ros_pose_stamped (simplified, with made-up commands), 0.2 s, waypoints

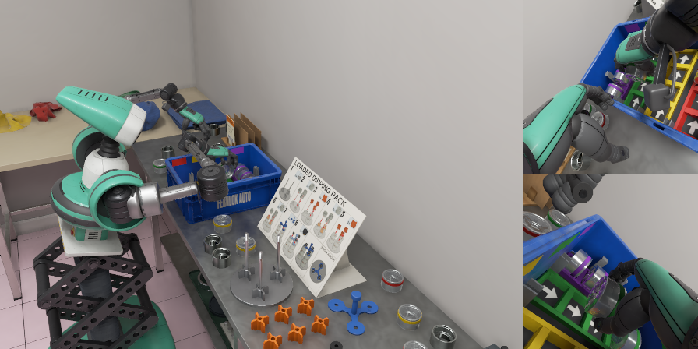R 547 62 109, 30 -11 -95, 95 8 29, 60, tips 16 8 125, 24 83 125, 7 83 125, -10 43 56, -22 42 51. L 474 216 196, 0 0 -100, -83 56 0, 73, tips 15 -3 125, 24 -91 125, 7 -91 126, -10 -40 66, -21 -39 59. Base. Camera -84 -1572 1059, 38 79 -49, 90 -43 1
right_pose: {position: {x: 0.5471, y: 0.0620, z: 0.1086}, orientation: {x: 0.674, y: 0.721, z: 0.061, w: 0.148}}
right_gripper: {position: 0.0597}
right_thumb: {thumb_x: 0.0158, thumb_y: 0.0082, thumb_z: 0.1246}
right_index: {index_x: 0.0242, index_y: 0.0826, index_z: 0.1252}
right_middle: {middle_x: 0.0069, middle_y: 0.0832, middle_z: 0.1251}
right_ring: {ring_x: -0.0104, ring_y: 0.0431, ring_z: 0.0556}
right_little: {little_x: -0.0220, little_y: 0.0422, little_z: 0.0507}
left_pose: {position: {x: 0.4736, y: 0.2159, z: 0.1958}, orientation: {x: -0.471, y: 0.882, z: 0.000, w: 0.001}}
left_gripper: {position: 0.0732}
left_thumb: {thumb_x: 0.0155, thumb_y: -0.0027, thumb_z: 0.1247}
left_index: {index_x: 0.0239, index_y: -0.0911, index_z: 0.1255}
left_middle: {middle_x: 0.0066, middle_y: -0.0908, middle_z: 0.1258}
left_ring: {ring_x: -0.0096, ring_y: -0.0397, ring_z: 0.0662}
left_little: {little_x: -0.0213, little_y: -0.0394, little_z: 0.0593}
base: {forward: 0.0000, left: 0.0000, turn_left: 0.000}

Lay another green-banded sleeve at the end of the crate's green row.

right_pose: {position: {x: 0.5484, y: 0.0693, z: 0.0950}, orientation: {x: 0.700, y: 0.701, z: 0.088, w: 0.107}}
right_gripper: {position: 0.0446}
right_thumb: {thumb_x: 0.0172, thumb_y: 0.0444, thumb_z: 0.1174}
right_index: {index_x: 0.0226, index_y: 0.0644, index_z: 0.1224}
right_middle: {middle_x: 0.0061, middle_y: 0.0649, middle_z: 0.1211}
right_ring: {ring_x: -0.0106, ring_y: 0.0434, ring_z: 0.0555}
right_little: {little_x: -0.0213, little_y: 0.0414, little_z: 0.0513}
left_pose: {position: {x: 0.4349, y: 0.2593, z: 0.1643}, orientation: {x: -0.465, y: 0.886, z: 0.000, w: 0.001}}
left_gripper: {position: 0.0735}
left_thumb: {thumb_x: 0.0155, thumb_y: -0.0026, thumb_z: 0.1247}
left_index: {index_x: 0.0239, index_y: -0.0913, index_z: 0.1255}
left_middle: {middle_x: 0.0066, middle_y: -0.0910, middle_z: 0.1258}
left_ring: {ring_x: -0.0096, ring_y: -0.0397, ring_z: 0.0663}
left_little: {little_x: -0.0212, little_y: -0.0395, little_z: 0.0593}
base: {forward: 0.0001, left: 0.0000, turn_left: 0.000}
